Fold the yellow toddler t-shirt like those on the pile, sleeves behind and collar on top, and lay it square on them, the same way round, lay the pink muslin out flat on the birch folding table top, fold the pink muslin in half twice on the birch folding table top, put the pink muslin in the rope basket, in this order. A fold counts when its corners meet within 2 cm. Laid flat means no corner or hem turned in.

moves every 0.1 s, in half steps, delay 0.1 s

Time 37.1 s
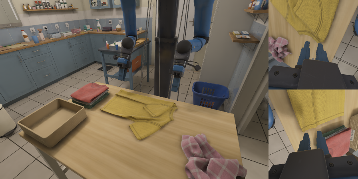C531 R472592434478588459459453422020e491549538 L546592396478588459541547578020e608547482

R478462429513500493500 L466460434513500493500
R478464429513500493500 L466466434513500491500
R478468431513500493500 L469468436513500493500
R478472433513500493500 L473472438511500493500
R477476435511500493500 L475476437511498493500
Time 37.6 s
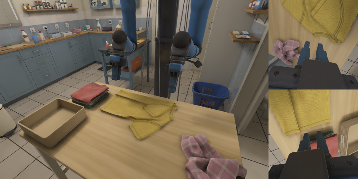C531 R467581415484594470456466417020e489557506 L537582378484594470544534583020e588556457

R477480437511500495500 L477480437511500495500
R480486447508502497500 L482484446508500497500
R486490462504500496500 L487490460506500497500
R494494481502500498500 L494494481
hold
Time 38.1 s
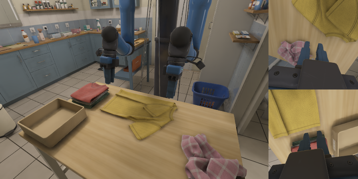C531 R461577400489597478455476414020e484555483 L532577363488597479545524586020e575555437

L502498502
hold
R498500500500500500510 L496500500500500500510
R493504495502500498500 L481506494500504498500
R485510490504500498500 L463510490502510496500
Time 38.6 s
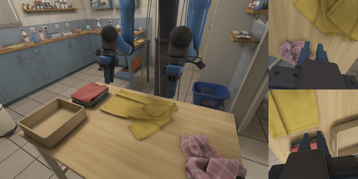C531 R461577399489597479455476414020e484555482 L532577362488597479545524586020e575555436

R478518485504500496500 L443516485505516495500
R472524483506500497500 L430524482505520495500
R472530483508500497500 L428530481507522495500
R476534485508500497500 L432534482507522493500
R477538487507500495500 L439538485505522493500
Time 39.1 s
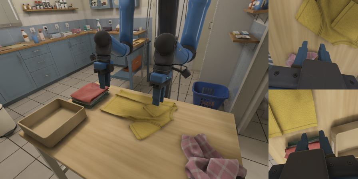C531 R455582395492598484454482413030e481553476 L516582358491598485559518579030e566552427

R481540488507500495500 L445540487505522495500
R485544490506500497500 L451542488507522495500
R487546492506500497500 L457544487507522495500
R489548495508500497500 L461548489505522495500
R493550495508500497500 L465550490505522495500
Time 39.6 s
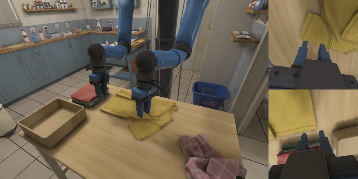C531 R450594392496600492454491412030e478551471 L501594354495600493575508565030e556546418

R495552495506500497500 L473554491507520495500
R498552498506500497500 L479554493507518495500
R500546500506500497500 L484546496504512496500
R500536500504500496500 L490534497504506498500
R500520502 L496518500
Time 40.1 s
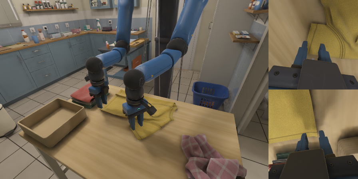C531 R449609391499600499453499412030e476549467 L494609352500600499586500551030e547539411

hold
hold
R502498500
hold
hold
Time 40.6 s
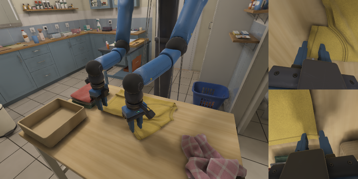C531 R449611392500600500453500412030e476549467 L494611352500600500586500551030e546538410

R500510500 L500512500
R498520502 L500522500
R498524504 L500524500
R500522504 L500520500
R500514502 L502512500
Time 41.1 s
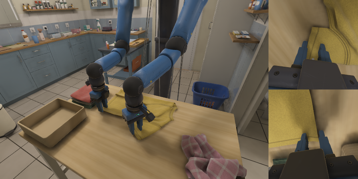C531 R448615392500600500453500412030e476549467 L493615351500600500586500551030e546537409

hold
hold
hold
R500504500500500500497 L502506502500500500497
hold
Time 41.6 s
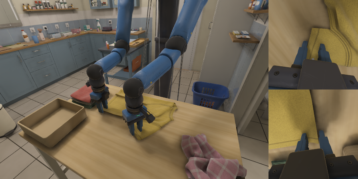C531 R448616392500600500453500412030e475549466 L493616351500600500586500551030e545537409

hold
L502506500502500498497
R500504500500500500497
L500506500500500500497
R498504500500500500497
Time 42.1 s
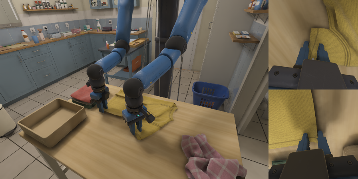C531 R448616392500600500453500412024e476549466 L494616351500600500586500551024e545537408

L502506502500500500497
R500504498500500500497
L500506500500500500497
R498504498500500500497
L500506500502500500497
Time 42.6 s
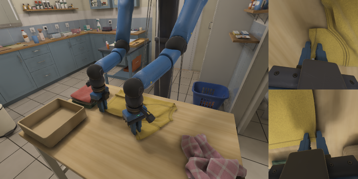C531 R448616392500600500453500412018e475549466 L494616351500600500586500551016e545537409

R500504500500500500497
L500506500500500500497
R498504500500500500497
L502506502500500500497
R500504498500500500497
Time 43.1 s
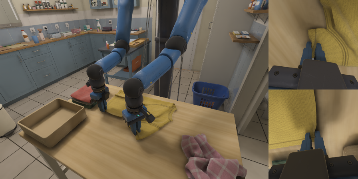C531 R448616392500600500453500412012e475549466 L493616351500600500586500551012e545537409

L500506500500500500497
R500504500500500500497
L502506502
R500504500500500500497
hold
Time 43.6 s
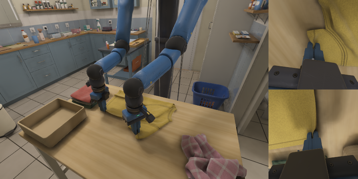C531 R448616392500600500453500412003e475549466 L493616351500600499586501551006e545537409

hold
R500504500500500500507
R500504502 L504506502
R502504504 L505506505
L507506505
R504504504500500500500
